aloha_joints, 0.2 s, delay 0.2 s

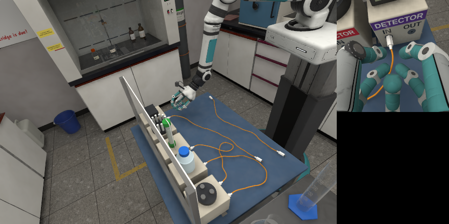R joints 15 68 101 -31 -42 162, 699 -81 96, 77 15 -62, -47 -53 -71, 25, tips 0 -28 146, 27 -9 147, 7 9 146, 12 -17 93, -12 -4 146. Torso joints 928. Base. Camera 799 718 775, -4 -75 -66, -96 20 -18
[0.262, 1.182, 1.760, -0.545, -0.725, 2.824, 0.16, 0.000, -0.028, 0.146, 0.027, -0.009, 0.147, 0.007, 0.009, 0.146, 0.012, -0.017, 0.093, -0.012, -0.004, 0.146, 0.928, 0.000, 0.000, 0.000]

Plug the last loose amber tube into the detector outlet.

[0.213, 1.107, 1.942, -0.197, -0.761, 2.805, 0.16, 0.000, -0.028, 0.146, 0.027, -0.009, 0.147, 0.007, 0.010, 0.147, 0.012, -0.017, 0.093, -0.012, -0.004, 0.146, 0.928, 0.000, 0.000, 0.000]
